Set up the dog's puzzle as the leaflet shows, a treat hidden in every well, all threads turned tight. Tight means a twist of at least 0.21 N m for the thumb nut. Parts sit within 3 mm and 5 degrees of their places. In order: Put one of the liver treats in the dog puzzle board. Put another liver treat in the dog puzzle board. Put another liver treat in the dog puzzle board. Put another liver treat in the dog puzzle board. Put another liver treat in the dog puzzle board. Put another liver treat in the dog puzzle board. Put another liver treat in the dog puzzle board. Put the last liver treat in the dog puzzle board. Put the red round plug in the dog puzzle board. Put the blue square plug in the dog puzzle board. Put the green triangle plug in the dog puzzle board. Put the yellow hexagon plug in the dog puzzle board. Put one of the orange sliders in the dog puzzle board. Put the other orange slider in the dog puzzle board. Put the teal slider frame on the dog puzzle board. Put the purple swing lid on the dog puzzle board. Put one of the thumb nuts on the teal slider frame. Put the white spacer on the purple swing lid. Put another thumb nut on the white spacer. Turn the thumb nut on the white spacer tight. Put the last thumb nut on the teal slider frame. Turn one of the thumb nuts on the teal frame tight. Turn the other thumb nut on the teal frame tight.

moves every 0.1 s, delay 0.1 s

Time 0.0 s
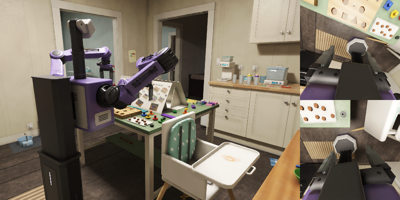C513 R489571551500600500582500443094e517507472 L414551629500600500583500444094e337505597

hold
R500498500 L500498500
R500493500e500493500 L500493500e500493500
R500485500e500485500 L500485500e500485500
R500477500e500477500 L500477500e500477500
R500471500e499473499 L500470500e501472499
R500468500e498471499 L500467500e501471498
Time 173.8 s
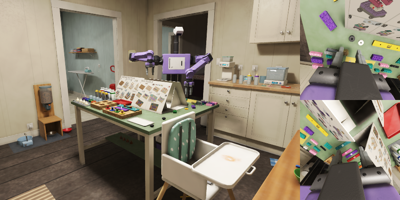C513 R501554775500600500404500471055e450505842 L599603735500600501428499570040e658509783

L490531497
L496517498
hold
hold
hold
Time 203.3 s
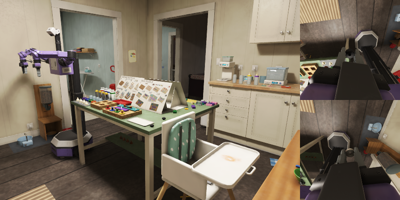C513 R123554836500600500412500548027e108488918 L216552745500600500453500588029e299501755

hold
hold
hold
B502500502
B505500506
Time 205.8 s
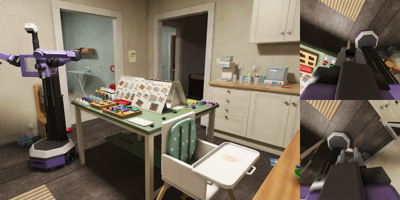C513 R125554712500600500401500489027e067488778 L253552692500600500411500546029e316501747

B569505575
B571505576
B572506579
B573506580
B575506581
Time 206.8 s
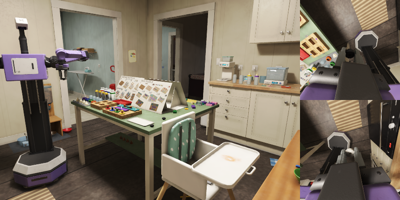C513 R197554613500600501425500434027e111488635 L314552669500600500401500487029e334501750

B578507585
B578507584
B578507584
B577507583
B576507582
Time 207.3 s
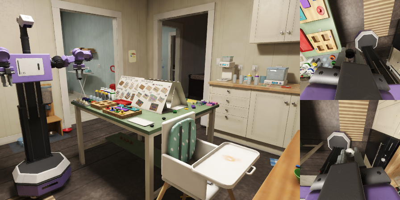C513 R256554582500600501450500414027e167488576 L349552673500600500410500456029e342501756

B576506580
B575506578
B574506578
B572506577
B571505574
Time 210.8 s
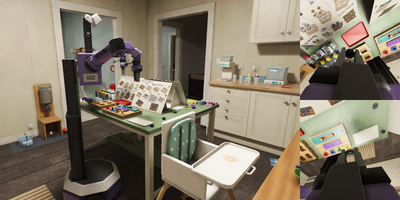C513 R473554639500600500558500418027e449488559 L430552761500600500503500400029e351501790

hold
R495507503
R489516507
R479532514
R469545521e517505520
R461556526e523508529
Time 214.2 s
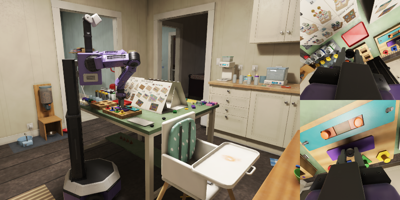C513 R436614664500600500558500418027e470509606 L429552762500600500503500400029e350500790

R500507500
R500507500
R500505500
hold
hold
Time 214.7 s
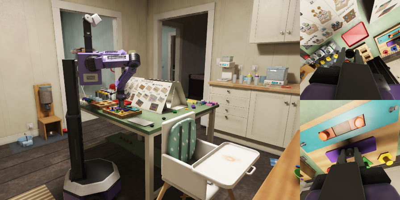C513 R436617664500600500558500418027e470511607 L429552762500600500503500400029e350500790

hold
R500500500500500500510
hold
hold
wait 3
R500492499e500497495
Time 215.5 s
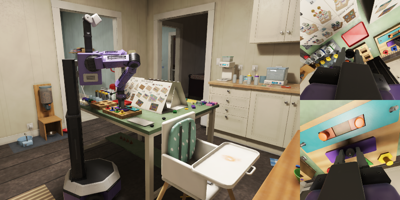C513 R436617664500600500558500418037e470511607 L429552762500600500503500400029e350500790

R502483497e500491488
R513476483500497500500
R525476467500494500503
R537483451500486500500e490482433
R543491443500479500500e484490423
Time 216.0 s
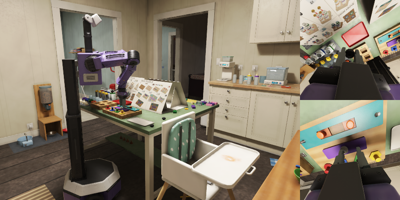C513 R441610658501600500561500421040e470506599 L429553762500600499503499400029e350501790

R545497439499472500500e478497420
R546499438499469500500
R546500438499467500500
R546500438499467500500
R546501438499467500500e460511442
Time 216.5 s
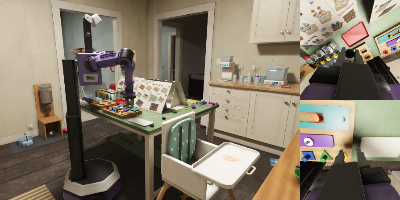C513 R459608633500600501587500451040e461504568 L430552761500600499503499400029e350501790

R547501437499467499500
R547501437499467499500
R547501437499467499500
R546501437499467500500
R546500437498467500500
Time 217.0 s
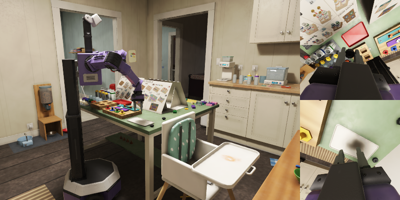C513 R478608608500600501600500495040e444509547 L429552761500600500503500400029e350501790

R547500437498467500500
R547501438499469500500
R543505443499476500500
R537509451499484499500
R526512465499491499500
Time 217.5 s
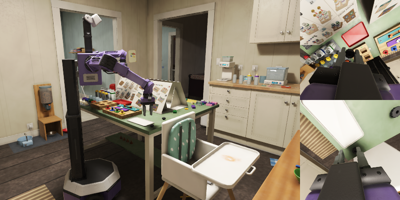C513 R497609584499600501593500536040e437513541 L429552761500600500503500400029e350501790

R516513479
R507511490
Re502502501
hold
hold
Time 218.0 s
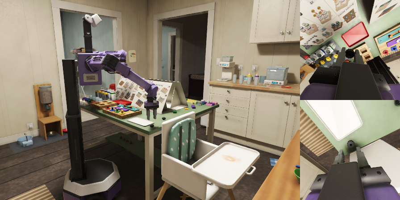C513 R502613577500600500591500541040e440513543 L430552762500600500503500400029e350501790

hold
hold
hold
R501507502
R501516504
R502528504
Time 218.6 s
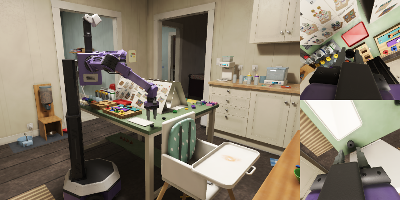C513 R502614577500600500591500541040e440513543 L429552761500600500503500400029e350501790

R502535504
R501533503
R500525502
R500514501
hold
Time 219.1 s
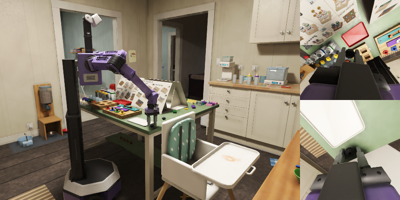C513 R503627578500600500591500541040e448514549 L430552762500600500503500400029e350501790

hold
hold
R500500500500500500484
hold
hold
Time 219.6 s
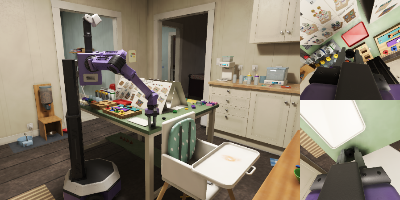C513 R503627578500600500591500541028e449515550 L429552762500600500503500400029e350501790

hold
R499500500500500500492
hold
hold
R500500500
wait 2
R500491500
R500481500
R497462504500495500500e479494482
R492449509500489500500e471494477
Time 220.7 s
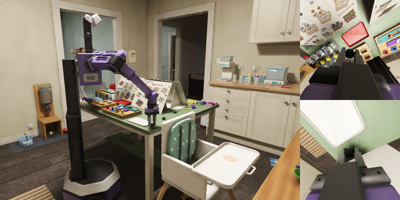C513 R503624578500600500591500541028e447514549 L430552761500600500503500400029e350501790

R483449521500476500500e470499477
R474459533500465501500
R467475543499456501500
R463488548499452501500
R461496550500450500500
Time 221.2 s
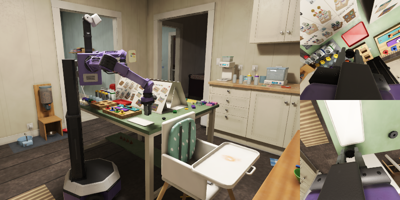C513 R494607589500600500567500574028e437513541 L429552761500600500503500400029e350501790

R460499551500449500500
R459500551501449501500
R459500551500449501500e521492516
R460500551501449501500
R460500551501449500500
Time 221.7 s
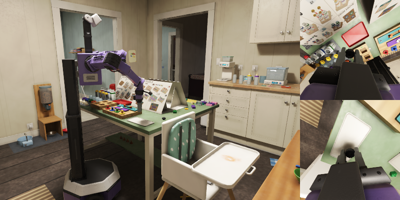C513 R478607610500600499501501600028e443510545 L429552761500600500503500400029e350500790

R460500551501450500500
R459500551500450500500
R459499551500450500500e533494543
R459499551500449501500
R460500551501449501500
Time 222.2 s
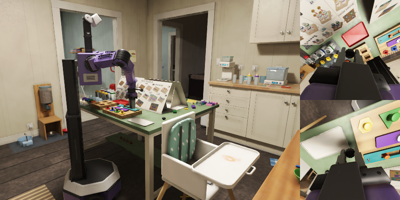C513 R461607631501600499434501575028e456506559 L429552761500600500503500400029e350500790

R460500552501450501500
R459500552501452500500e525503561
R459500552501455500500
R461500550501464500500
R465501546501475501500
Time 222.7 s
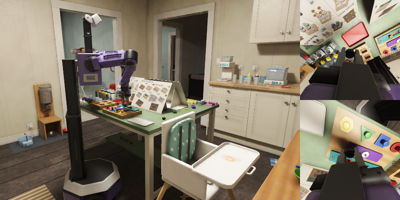C513 R445607652501600499401501516028e467506583 L430552762500600500503500400029e350501790

R473504535e506508545
R482506523e503509530
R491505512501499500500e501508516
hold
hold
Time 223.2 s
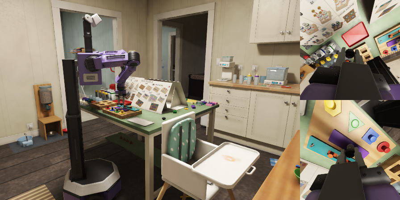C513 R436609663500600500400500500028e470508601 L429552762500600500503500400029e350500790

hold
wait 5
R500500500
R500502501
R500503501
R499504501
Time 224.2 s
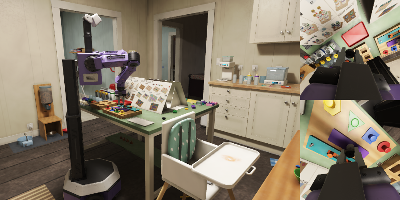C513 R436609664500600500400500500028e470509602 L429552762500600500503500400029e350500790

R499504500
R499505500
R500505500
R500505500
R500505500
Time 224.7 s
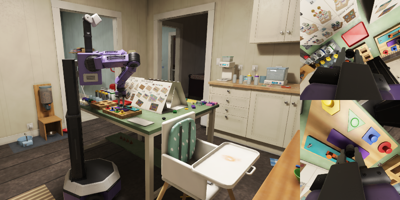C513 R436611664500600500400500500028e470510603 L429552762500600500503500400029e350500790

R500505500
R500506500
hold
hold
hold
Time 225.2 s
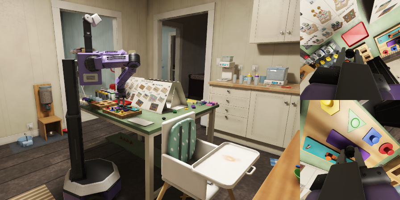C513 R436613664500600500400500500028e470511603 L430552761500600500503500400029e350500790

R500500501500517500500e500501500
R500500501500535500500
R500500500500555500500e500500500
R500500500500567500500
R500500500500575500500e500499501
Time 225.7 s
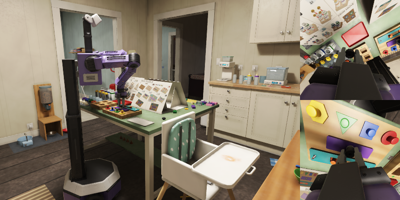C513 R436613664500600500408500539028e470511604 L429552761500600500503500400029e350501790

R500500500500577500500
R500500500500578500500e500499501
R500500500500577500500
R500500500500577500500e500500500
R500500500501577500500
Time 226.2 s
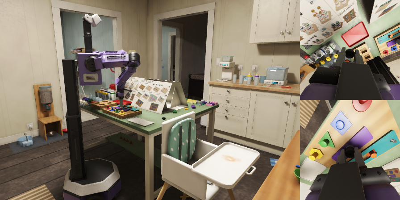C513 R436613664500600500492500600028e470510604 L429552762500600500503500400029e350501790

R500500500501578500500e500500499
R500500500500578500500
R500500500501578500500e500500499
R500500500501578500500
R500500500501578500500e500499499
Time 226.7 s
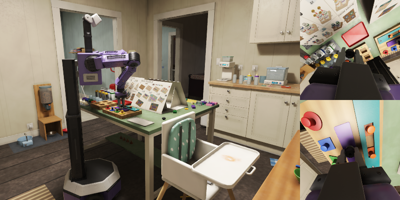C513 R436613664500600500585500552028e470509605 L429552762500600500503500400029e350500790

R500500500500577500500e500499501
R500500500500577500500
R500500500500577500500e500498501
R500500500500578500500
R500500500500578500500e500500500
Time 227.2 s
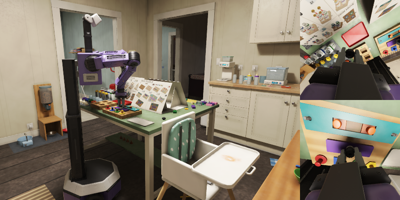C513 R436613664500600500585500448028e470508605 L429552762500600500503500400029e350500790

R500499500500578500500
R500499501500576500500e500499501
R500499501500568500500
R500499501500556500500e500498501
R500499501500536500500
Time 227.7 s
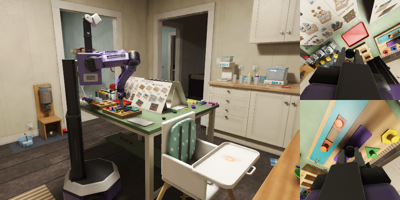C513 R436613664500600500497500400028e470508606 L430552761500600500503500400029e350500790

R500499501500519500500
hold
hold
hold
hold
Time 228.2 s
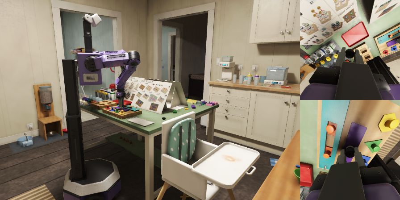C513 R436613664500600500473500404028e470507606 L429552761500600500503500400029e350500790

R500499501500500500510
hold
hold
hold
R500500499500491500500
R500500499500475500500e500502499
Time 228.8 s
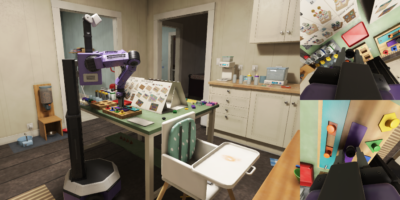C513 R436613664500600500473500404038e470507606 L429552762500600500503500400029e350500790

R500500499500456500500
R500500500500441500500e501503496
R500500500500432500500
R500500500500427500500e501503496
R500500500500426500500
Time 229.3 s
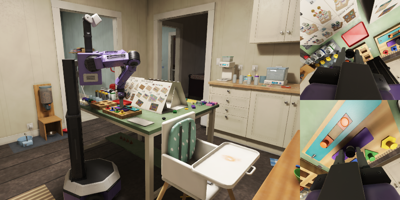C513 R436613664500600500531500405038e470508606 L429553762500600500503500400029e350501790

R500500500500425500500e501504496
R500500500500425500500
R500500499500425500500e500504498
R500500499500425500500
R500500500500425500500e500503499
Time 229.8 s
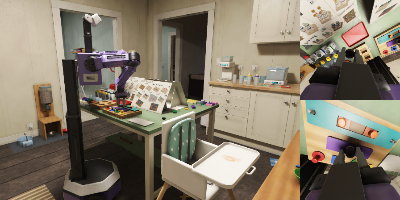C513 R436613664500600500598500481038e470509605 L429552762500600500503500400029e350500790

R500500500500425500500
R500500500500425500500e500504499
R500500500500425499500
R500500500500425500500e501504496
R500500500500425500500
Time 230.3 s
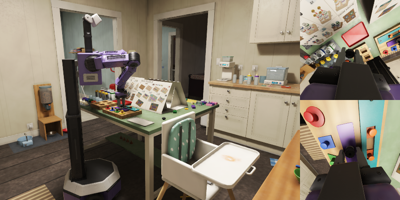C513 R436613664500600500564500577038e470509605 L429552762500600500503500400029e350500790

R500500500500425500500e501504495
R500500500500425500500
R500500500500425500500e501503496
R500500500500425500500
R500500500500425500500e501503496
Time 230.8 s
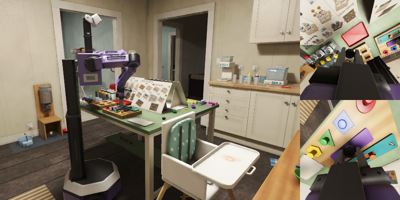C513 R436613664500600499463500593038e470510604 L429552762500600500503500400029e350501790

R500500500500425500500
R500500500500425500500e501503496
R500500500500430500500
R500500499500439500500
R500500499500456500500e500502498
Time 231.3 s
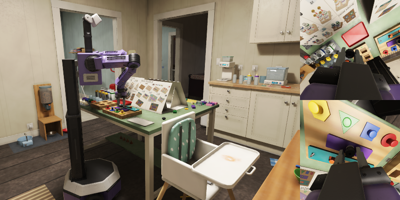C513 R436613664500600500401500514038e470512603 L429552762500600500503500400029e350500790

R500500500500474500500
R500500500500489500485
hold
hold
hold
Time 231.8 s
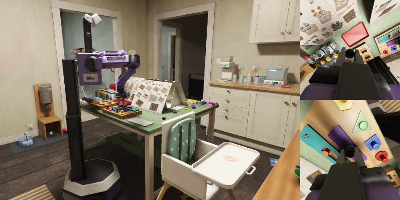C513 R436613664500600500403500474028e470512603 L429552762500600500503500400029e350501790

R500500500500500500492
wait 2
R500500500500517500500
R500500500500535500500
R500500500500554500500e500499501
R500500500501564500500
R500500500501571500500e500499499
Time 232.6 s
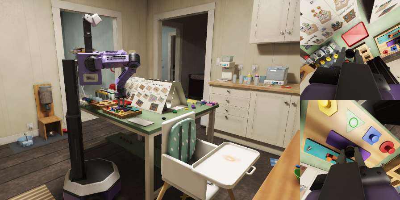C513 R436613664500600499401500514028e470511604 L429552762500600500503500400029e350501790

R500500500501574500500e500498500
R500500500500575500500e500499501
R500500500500575500500
R500500500500575500500e500499501
R499500500500575500500
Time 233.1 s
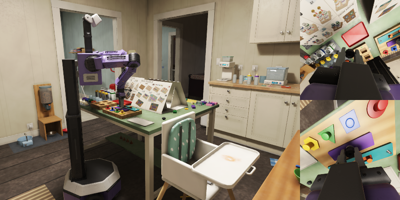C513 R436613664500600500462500593028e470511604 L429552761500600500503500400029e350501790

R499500500500575500500e500500501
R499500500501575500500
R499500501501575500500e500500500
R499500501501575500500
R500500501501575500500e500499500
